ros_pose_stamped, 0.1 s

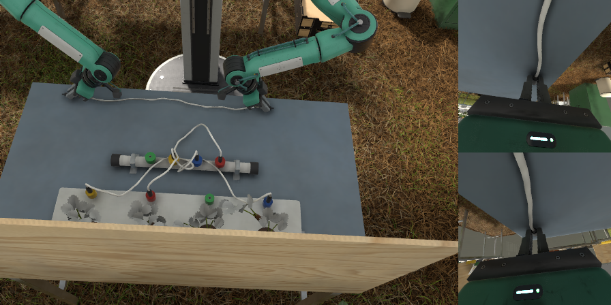R 476 -401 19, -1 -70 -71, 100 -1 0, 11. L 478 255 18, 1 57 -82, -100 0 -1, 11. Base. Camera 1253 77 1122, -47 5 -88, -3 100 7
right_pose: {position: {x: 0.4761, y: -0.4009, z: 0.0191}, orientation: {x: 0.659, y: 0.649, z: -0.269, w: 0.267}}
right_gripper: {position: 0.0107}
left_pose: {position: {x: 0.4783, y: 0.2547, z: 0.0184}, orientation: {x: -0.676, y: 0.674, z: 0.207, w: 0.215}}
left_gripper: {position: 0.0110}
base: {forward: 0.0000, left: 0.0000, turn_left: 0.000}

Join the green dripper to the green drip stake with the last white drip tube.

right_pose: {position: {x: 0.4829, y: -0.3913, z: 0.0466}, orientation: {x: 0.685, y: 0.642, z: -0.235, w: 0.251}}
right_gripper: {position: 0.0000}
left_pose: {position: {x: 0.4881, y: 0.2501, z: 0.0499}, orientation: {x: -0.698, y: 0.664, z: 0.176, w: 0.202}}
left_gripper: {position: 0.0000}
base: {forward: 0.0000, left: -0.0001, turn_left: 0.000}
